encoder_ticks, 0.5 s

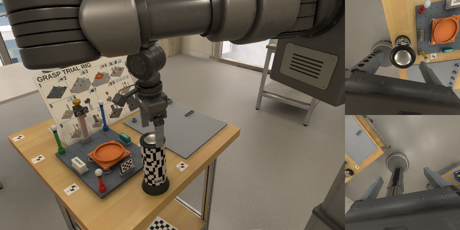R joints 134 35 -89 141 -76 42 -158, 327 -201 490, 0 0 -100, 0 -100 0, 110. L joints 81 88 -95 143 -82 -11 52, 252 459 217, 0 0 -100, 100 -2 0, 97. Torso joints 945. Base. Camera -244 650 601, 76 -39 -53, -47 -88 -1
3568,2449,1034,3652,1185,2527,245,110,2972,3053,964,3670,1119,1921,2642,97,945,0,0,2048

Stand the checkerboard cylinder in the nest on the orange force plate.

3568,2449,1034,3652,1185,2527,245,110,2964,3052,959,3664,1129,1911,2635,97,945,0,0,2048
